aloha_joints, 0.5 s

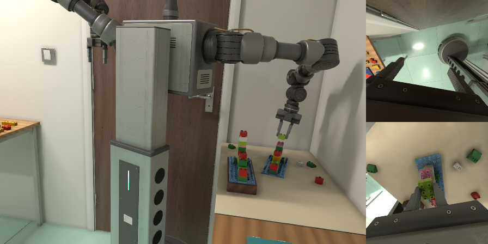R joints 93 52 -119 94 -65 12 -57, 465 -404 135, -16 13 -98, 13 -98 -15, 30. L joints 44 140 -39 139 -73 33 110, 140 545 426, 0 0 -100, 0 -100 0, 110. Torso joints 799. Base. Camera -896 -687 496, 82 52 -24, 55 -84 6
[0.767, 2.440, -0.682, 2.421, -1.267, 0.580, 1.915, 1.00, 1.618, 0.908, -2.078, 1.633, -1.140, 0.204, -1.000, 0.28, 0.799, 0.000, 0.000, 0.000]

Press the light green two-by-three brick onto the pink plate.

[0.769, 2.441, -0.682, 2.422, -1.267, 0.580, 1.915, 1.00, 1.574, 0.893, -2.081, 1.608, -1.107, 0.178, -1.007, 0.01, 0.799, 0.000, 0.000, 0.000]
